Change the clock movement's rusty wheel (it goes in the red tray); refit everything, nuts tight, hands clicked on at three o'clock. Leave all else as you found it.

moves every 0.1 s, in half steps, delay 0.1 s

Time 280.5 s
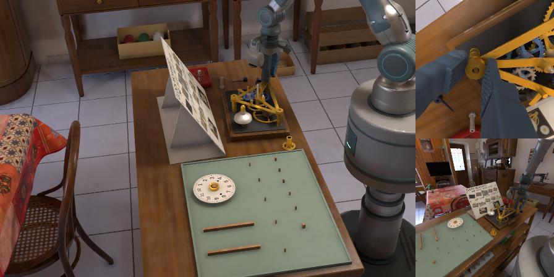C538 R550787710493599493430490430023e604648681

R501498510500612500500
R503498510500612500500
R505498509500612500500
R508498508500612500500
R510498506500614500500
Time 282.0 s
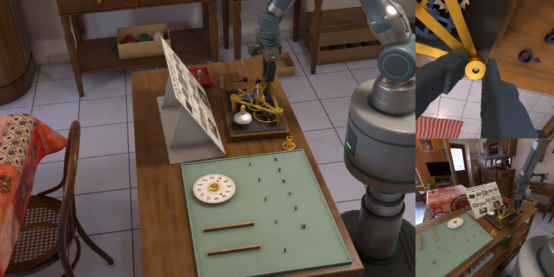C538 R552787715498599510485490598024e603647678

hold
hold
R501498496500488498500
R496494499500462498500
R492492501500432500500
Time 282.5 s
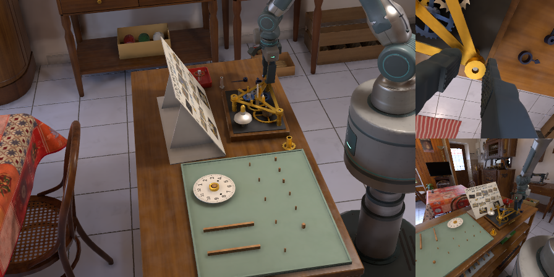C538 R551787715498599510474490596031e603648678

R488492497499406502500
R491494492500392500500
R492496487500388500500
R493498484500386500500
R496498483498386501500
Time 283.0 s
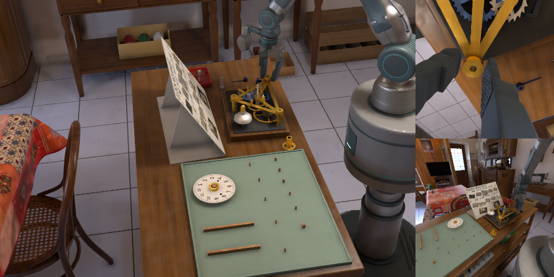C538 R549786713491599504407490535031e605647679

R499498481498386501500
R503496481500386500500
R507496482500386500500
R511498484499388502500
R514498487499388502500
